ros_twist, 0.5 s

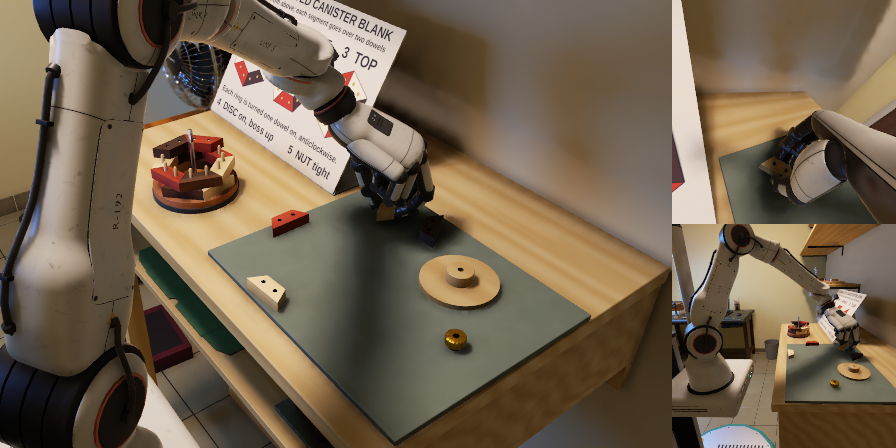R 639 209 40, 12 10 -99, 62 -78 0, 21, tips 21 46 176, 33 89 178, 9 88 177, -14 61 79, -31 60 72. Base. Camera -11 -499 661, 50 65 -57, 80 -60 2

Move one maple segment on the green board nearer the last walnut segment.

twist: {linear: {x: 0.002, y: -0.001, z: -0.015}, angular: {x: 0.00, y: 0.00, z: 0.00}}
gripper: {position: 0.007}
thumb: {thumb_x: 0.000, thumb_y: 0.000, thumb_z: 0.000}
index: {index_x: 0.000, index_y: 0.000, index_z: 0.000}
middle: {middle_x: 0.000, middle_y: 0.000, middle_z: 0.000}
ring: {ring_x: 0.000, ring_y: 0.000, ring_z: 0.000}
little: {little_x: 0.000, little_y: 0.000, little_z: 0.000}
cmd_vel: {linear: {x: 0.000, y: 0.000}, angular: {z: 0.000}}
